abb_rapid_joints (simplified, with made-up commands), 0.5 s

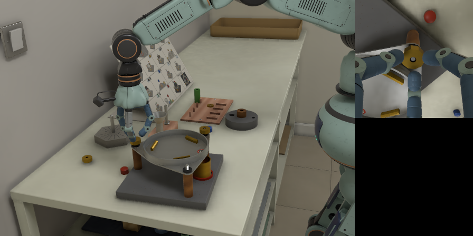R joints -29 57 57 -2 62 107, 577 328 136, 0 1 -100, 22 -98 -1, 26, tips 0 -22 146, 18 11 145, -16 11 145. Torso joints 318. Base. Camera 87 1248 647, 33 -85 -41, -94 -34 -5
MoveAbsJ [-29.3,57.2,57.0,-2.1,61.8,107.4], v10, fine, tool0;
g_MoveTo 25.7;
Set_thumb [0.0,-22.3,145.7];
Set_index [17.7,10.6,145.2];
Set_middle [-16.5,10.5,145.4];
Set_torso [318.4];
Set_base [0.0,0.0,0.0];

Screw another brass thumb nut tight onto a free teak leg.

MoveAbsJ [-29.3,57.5,56.5,-2.1,62.2,61.9], v10, fine, tool0;
g_MoveTo 32.5;
Set_thumb [0.0,-25.4,146.9];
Set_index [20.2,12.4,145.9];
Set_middle [-19.4,11.1,146.1];
Set_base [-0.1,-0.1,0.0];
